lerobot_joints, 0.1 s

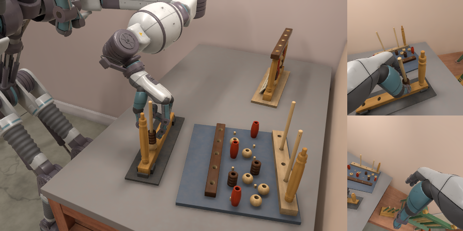R joints 130 64 -50 105 -98 107 -145, 644 -391 512, 0 0 -100, 100 0 0, 119, tips 21 -14 152, 30 130 154, 6 130 155. L joints 119 29 -95 125 41 -82 121, 642 -102 103, 9 -36 -93, -97 -22 -1, 13, tips 23 -35 153, 24 -80 155, 9 -56 79. Torso joints 377. Base. Camera 1012 -674 627, -38 73 -57, 89 46 0
{"right_j1.pos": 130.2, "right_j2.pos": 64.2, "right_j3.pos": -49.8, "right_j4.pos": 105.2, "right_j5.pos": -98.2, "right_j6.pos": 106.9, "right_j7.pos": -144.5, "right_grip.pos": 100, "right_thumb_x.pos": 21.3, "right_thumb_y.pos": -13.6, "right_thumb_z.pos": 151.9, "right_index_x.pos": 30.0, "right_index_y.pos": 129.6, "right_index_z.pos": 153.6, "right_middle_x.pos": 5.7, "right_middle_y.pos": 130.3, "right_middle_z.pos": 154.5, "left_j1.pos": 118.9, "left_j2.pos": 29.0, "left_j3.pos": -95.5, "left_j4.pos": 125.2, "left_j5.pos": 41.5, "left_j6.pos": -82.5, "left_j7.pos": 121.4, "left_grip.pos": 11, "left_thumb_x.pos": 22.8, "left_thumb_y.pos": -34.8, "left_thumb_z.pos": 153.2, "left_index_x.pos": 23.6, "left_index_y.pos": -79.7, "left_index_z.pos": 155.0, "left_middle_x.pos": 8.7, "left_middle_y.pos": -55.9, "left_middle_z.pos": 79.0, "t1.pos": 376.5, "forward.pos": 0.0, "left.pos": 0.0, "turn_left.pos": 0.0}

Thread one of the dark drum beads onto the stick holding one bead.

{"right_j1.pos": 130.1, "right_j2.pos": 64.2, "right_j3.pos": -49.8, "right_j4.pos": 105.2, "right_j5.pos": -98.2, "right_j6.pos": 106.9, "right_j7.pos": -144.5, "right_grip.pos": 100, "right_thumb_x.pos": 21.2, "right_thumb_y.pos": -13.5, "right_thumb_z.pos": 151.9, "right_index_x.pos": 30.0, "right_index_y.pos": 129.5, "right_index_z.pos": 153.6, "right_middle_x.pos": 5.7, "right_middle_y.pos": 130.2, "right_middle_z.pos": 154.5, "left_j1.pos": 118.9, "left_j2.pos": 29.0, "left_j3.pos": -95.5, "left_j4.pos": 125.2, "left_j5.pos": 41.5, "left_j6.pos": -82.5, "left_j7.pos": 121.4, "left_grip.pos": 17, "left_thumb_x.pos": 22.8, "left_thumb_y.pos": -28.8, "left_thumb_z.pos": 153.2, "left_index_x.pos": 22.6, "left_index_y.pos": -86.7, "left_index_z.pos": 155.0, "left_middle_x.pos": 8.7, "left_middle_y.pos": -54.9, "left_middle_z.pos": 83.0, "t1.pos": 376.5, "forward.pos": 0.0, "left.pos": 0.0, "turn_left.pos": 0.0}
